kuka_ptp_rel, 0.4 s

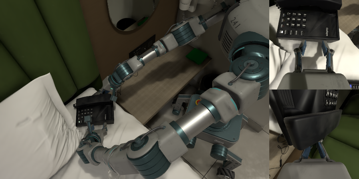R joints 59 -20 -70 37 20 -40 126, 609 239 203, 55 39 -74, 64 37 67, 0. L joints 81 59 -120 65 -7 45 -108, 530 390 198, 30 -67 -68, -87 -49 10, 51. Torso joints 231. Base. Camera 203 656 1106, 23 -49 -84, -92 -40 -3

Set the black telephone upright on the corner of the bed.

R: PTP_REL {A1 -0.39, A2 3.60, A3 0.62, A4 5.49, A5 0.23, A6 -2.16, A7 -0.44}
L: PTP_REL {A1 0.21, A2 2.57, A3 0.19, A4 0.76, A5 -0.85, A6 1.41, A7 -0.66}
L: GRIP(70.0)
SET_base({forward -0.1, left 0.4, turn_left 0.01})
